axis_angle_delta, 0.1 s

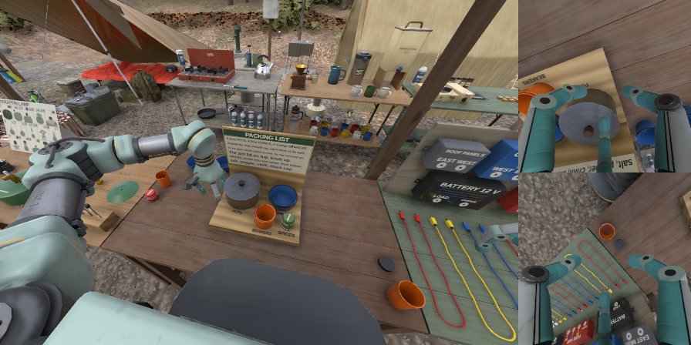R 312 -410 347, 0 0 -100, 94 34 0, 77, tips 0 -47 147, 41 24 146, -40 23 146. L 466 273 160, 0 0 -100, -19 98 0, 61, tips 0 39 147, 33 -19 146, -33 -19 146. Base. Head 13 45. Camera 105 19 672, 69 15 -71, 22 -98 0

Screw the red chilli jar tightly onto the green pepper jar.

right position: 0.0 0.0 0.0; gripper: 7.8; thumb: 0.0 0.0 0.0; index: 0.1 0.0 0.0; middle: 0.0 0.0 0.0
left position: 0.2 7.2 -0.2; rotation: 0.04 -0.02 1.00 14.0; gripper: 6.2; thumb: 0.0 0.0 0.0; index: 0.1 -0.1 0.0; middle: -0.1 -0.1 0.0
base: 0.0 0.0 0.0
head: -0.2 0.0
